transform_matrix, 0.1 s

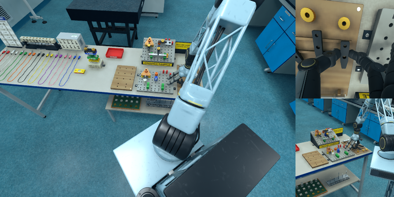R 408 -450 40, 1 2 -100, 61 79 2, 14, tips 0 -20 175, 30 111 168, 0 17 178, -30 111 168. Camera -2 164 876, 44 -29 -85, -55 -83 0
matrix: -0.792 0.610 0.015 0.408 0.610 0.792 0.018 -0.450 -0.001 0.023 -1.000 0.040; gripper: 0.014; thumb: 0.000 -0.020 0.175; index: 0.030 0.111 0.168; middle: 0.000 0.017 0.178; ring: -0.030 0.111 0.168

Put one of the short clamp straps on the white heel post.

matrix: -0.792 0.610 0.014 0.418 0.610 0.792 0.019 -0.438 0.000 0.024 -1.000 0.075; gripper: 0.000; thumb: 0.000 -0.002 0.168; index: 0.030 0.107 0.171; middle: 0.000 -0.011 0.164; ring: -0.030 0.104 0.172
